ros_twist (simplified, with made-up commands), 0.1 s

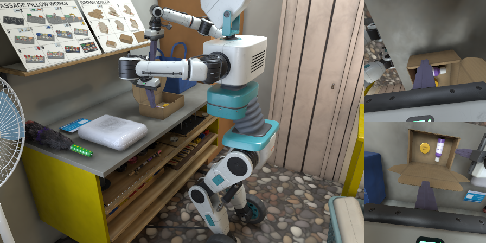R 557 -33 299, 16 2 -99, -6 100 1, 0. L 458 110 82, 2 -25 -97, 100 6 1, 0. Base. Camera -455 1198 624, 50 -76 -42, -84 -55 -2

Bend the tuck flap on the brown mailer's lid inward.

right_twist: {linear: {x: -0.039, y: -0.003, z: -0.002}, angular: {x: 0.02, y: -0.16, z: 0.00}}
right_gripper: {position: 0.000}
left_twist: {linear: {x: 0.000, y: 0.000, z: 0.000}, angular: {x: 0.00, y: 0.00, z: 0.00}}
left_gripper: {position: 0.000}
cmd_vel: {linear: {x: 0.000, y: 0.000}, angular: {z: 0.00}}
